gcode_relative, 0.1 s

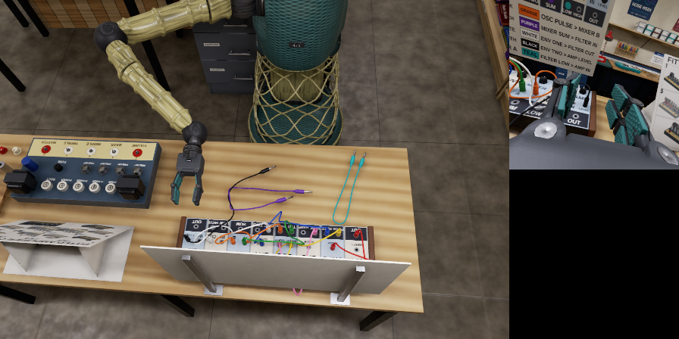R 894 -326 998, 100 0 -9, 0 -100 -1, 55. Base. Camera 1381 21 2160, -46 -10 -88, -9 99 -7

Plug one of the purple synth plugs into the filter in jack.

G91 G1 X-8.0 Y1.1 Z0.0 A-0.1 B5.2 C0.0 S55.3
